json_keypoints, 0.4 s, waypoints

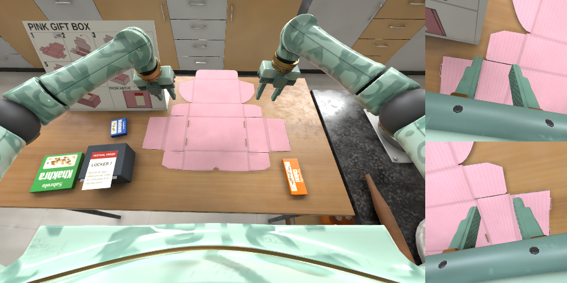R 575 -192 900, -1 11 -99, -1 -99 -11, 47. L 575 163 901, 22 -10 -97, -1 -99 10, 38. Base. Head 0 60. Camera 141 0 1336, 49 0 -87, 0 -100 0
{"right": {"points": [576.2, -204.4, 1019.1, 575.5, -158.5, 903.3, 574.7, -224.9, 896.3]}, "left": {"points": [549.3, 175.0, 1017.2, 575.1, 133.9, 903.7, 575.8, 191.9, 897.8]}, "base": [0.0, 0.0, 0.000], "head": [-0.001, 1.052]}

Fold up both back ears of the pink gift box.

{"right": {"points": [573.7, -205.1, 1001.7, 573.3, -164.8, 885.2, 573.2, -220.7, 879.5]}, "left": {"points": [547.7, 172.4, 999.8, 574.5, 132.8, 886.3, 574.3, 188.4, 880.6]}, "base": [0.0, -0.2, 0.000], "head": [-0.003, 1.051]}
